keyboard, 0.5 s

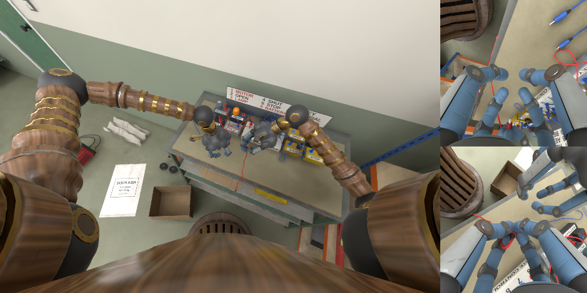R 126 685 386, -58 81 -5, 8 12 99, 6, tips 0 -11 179, 10 0 178, 2 15 180, -16 -2 180. L 10 734 397, 26 97 -1, -69 19 70, 34, tips 0 27 179, 26 0 179, 0 -27 179, -26 0 179. Base. Head 0 60. Camera 919, 0 87 50, 100 0 0

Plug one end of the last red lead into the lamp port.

R> d16 r66 w91 k7 e18 l12 x6 thumb 0 2 -2 index -4 1 -3 middle 0 -4 -4 ring 4 0 -3 L> a17 r4 w16 j12 x1
